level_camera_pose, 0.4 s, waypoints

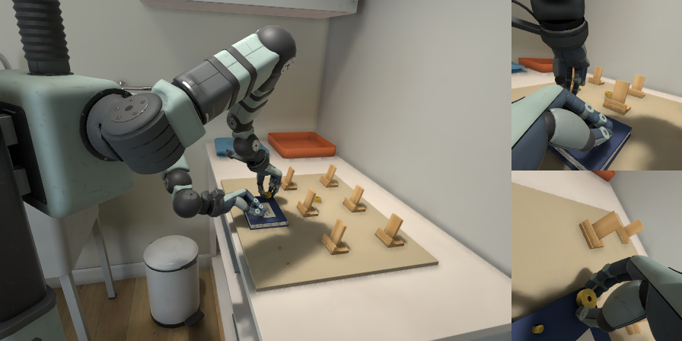R 53 423 851, 0 100 1, 78 0 62, 22, tips 11 22 105, 21 56 106, 5 56 106, -8 36 47. L 33 415 723, 87 46 -15, -28 24 -93, 0, tips 12 -33 104, 18 -40 105, 3 -41 105, -10 -42 102. Base. Camera 472, 2 38 92, 100 -4 0
R513606463500600501578500562022t500500500i500500500m500500500r500500500 L508604431587546485472524407000t500500500i500500500m500500500r500500500 B500500500

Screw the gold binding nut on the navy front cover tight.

R513606463500600500578500562033t501495500i500507500m500506500r500498506 L508605431587546484471523407000t502495499i499501500m500501500r499499501
